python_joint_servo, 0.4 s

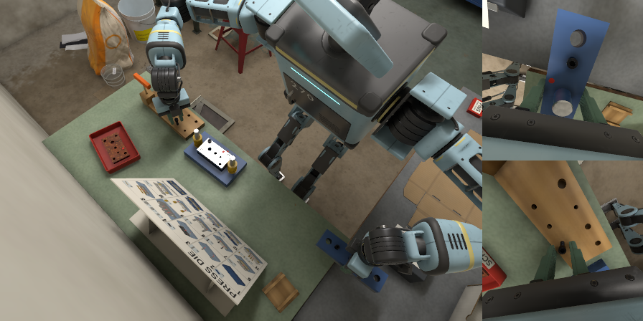R joints 93 70 -78 120 -101 87 -22, 413 -342 56, -1 -1 -100, -95 33 0, 24. L joints 128 84 -113 129 -95 81 -38, 360 387 85, 1 0 -100, 99 11 1, 56. Torso joints 425. Base. Camera 690 226 938, -34 -29 -89, -72 70 4
right.servo_j([1.615, 1.224, -1.359, 2.092, -1.758, 1.510, -0.379])
right.gripper.move(0.024)
left.servo_j([2.235, 1.467, -1.970, 2.253, -1.665, 1.418, -0.669])
left.gripper.move(0.056)
torso.move(0.425)
base.move(0.000, 0.000, 0.000)

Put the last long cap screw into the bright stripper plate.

right.servo_j([1.612, 1.229, -1.360, 2.095, -1.763, 1.508, -0.379])
right.gripper.move(0.009)
left.servo_j([2.250, 1.471, -1.956, 2.262, -1.649, 1.439, -0.666])
left.gripper.move(0.046)
